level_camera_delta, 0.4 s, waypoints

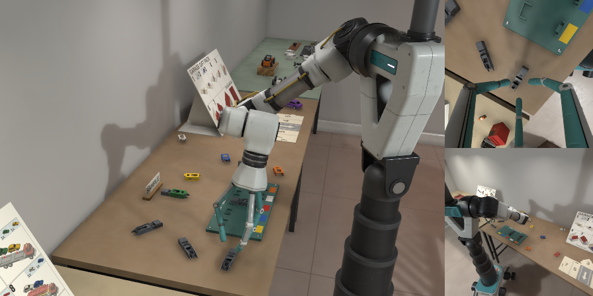R 54 685 964, -18 97 -17, 94 11 -32, 48, tips 0 -29 200, 27 16 199, -27 16 199. Base. Camera 746, 1 41 91, 100 -3 0

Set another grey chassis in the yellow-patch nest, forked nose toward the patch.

R490546492519500480501t500499499i500500500m500500500 B500500500
